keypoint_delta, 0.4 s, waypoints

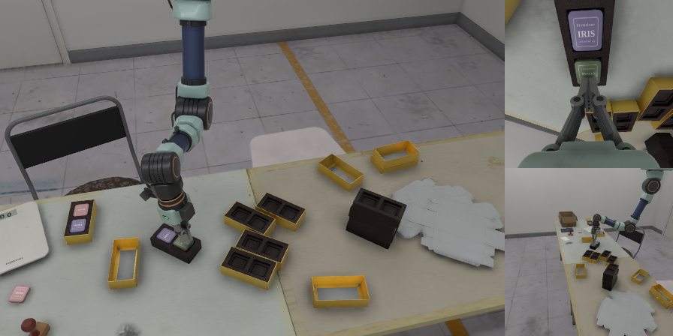R -171 882 669, 14 99 -8, 49 0 87, 0. Base. Camera 946, 0 69 73, 100 0 0

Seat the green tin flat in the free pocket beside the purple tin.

R500516500500501499500501499 B500500500
